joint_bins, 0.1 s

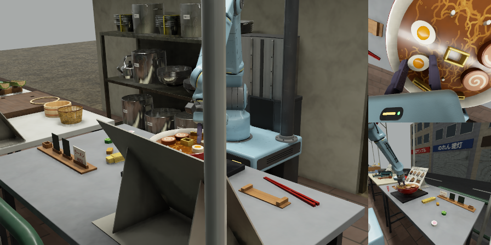R joints -39 17 -12 127 19 15 151, 459 225 109, 36 22 -91, 54 -84 0, 41. Torso joints 450. Base. Camera 1309 1106 540, -64 -72 -29, -74 67 -3

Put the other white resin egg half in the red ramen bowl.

128 128 128 128 129 127 128 86 128 128 128 128
